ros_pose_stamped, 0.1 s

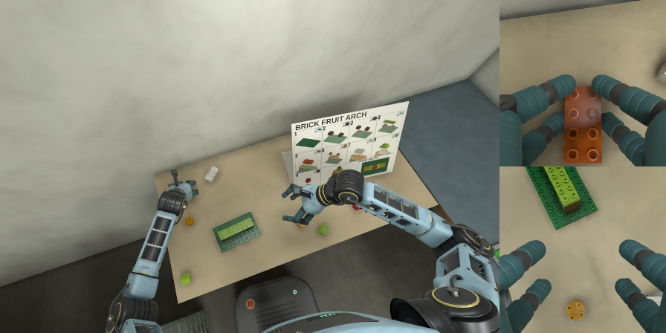R 403 -90 950, 15 55 -82, 97 -26 0, 57, tips 19 -37 131, 19 36 131, -19 36 131, -19 -36 131. L 616 259 817, 57 -4 -82, -7 -100 0, 11, tips 19 14 129, 19 -13 129, -19 -21 131, -19 22 131. Base. Camera 205 72 1708, 44 -8 -89, -24 -97 -3
right_pose: {position: {x: 0.4031, y: -0.0897, z: 0.9501}, orientation: {x: -0.756, y: -0.581, z: -0.240, w: 0.182}}
right_gripper: {position: 0.0568}
right_thumb: {thumb_x: 0.0186, thumb_y: -0.0366, thumb_z: 0.1311}
right_index: {index_x: 0.0186, index_y: 0.0364, index_z: 0.1309}
right_middle: {middle_x: -0.0186, middle_y: 0.0364, middle_z: 0.1312}
right_ring: {ring_x: -0.0186, ring_y: -0.0360, ring_z: 0.1312}
left_pose: {position: {x: 0.6161, y: 0.2594, z: 0.8168}, orientation: {x: 0.953, y: -0.035, z: 0.301, w: 0.009}}
left_gripper: {position: 0.0112}
left_thumb: {thumb_x: 0.0186, thumb_y: 0.0144, thumb_z: 0.1288}
left_index: {index_x: 0.0186, index_y: -0.0130, index_z: 0.1285}
left_middle: {middle_x: -0.0186, middle_y: -0.0211, middle_z: 0.1308}
left_ring: {ring_x: -0.0186, ring_y: 0.0217, ring_z: 0.1308}
base: {forward: 0.0000, left: 0.0000, turn_left: 0.000}

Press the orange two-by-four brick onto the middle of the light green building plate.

right_pose: {position: {x: 0.4030, y: -0.0897, z: 0.9501}, orientation: {x: -0.756, y: -0.581, z: -0.240, w: 0.182}}
right_gripper: {position: 0.0571}
right_thumb: {thumb_x: 0.0186, thumb_y: -0.0370, thumb_z: 0.1312}
right_index: {index_x: 0.0186, index_y: 0.0364, index_z: 0.1305}
right_middle: {middle_x: -0.0186, middle_y: 0.0370, middle_z: 0.1313}
right_ring: {ring_x: -0.0186, ring_y: -0.0364, ring_z: 0.1312}
left_pose: {position: {x: 0.6005, y: 0.2460, z: 0.8340}, orientation: {x: 0.951, y: -0.068, z: 0.300, w: 0.019}}
left_gripper: {position: 0.0000}
left_thumb: {thumb_x: 0.0186, thumb_y: 0.0024, thumb_z: 0.1238}
left_index: {index_x: 0.0186, index_y: 0.0060, index_z: 0.1195}
left_middle: {middle_x: -0.0186, middle_y: 0.0069, middle_z: 0.1178}
left_ring: {ring_x: -0.0186, ring_y: -0.0063, ring_z: 0.1178}
base: {forward: 0.0001, left: 0.0001, turn_left: 0.000}
